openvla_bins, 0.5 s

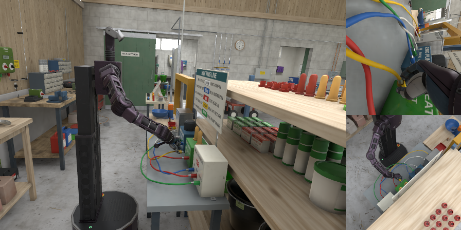R 33 224 1262, 55 81 20, 1 -25 97, 12, tips 12 28 104, 19 51 105, 2 53 104, -9 36 47, -18 35 42. Base. Camera 1431, 6 -97 -24

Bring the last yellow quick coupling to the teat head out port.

134 129 129 129 114 118 1 128 128 128 128 128 128 128 128 128 128 128 128 128 128 128 128 128 128
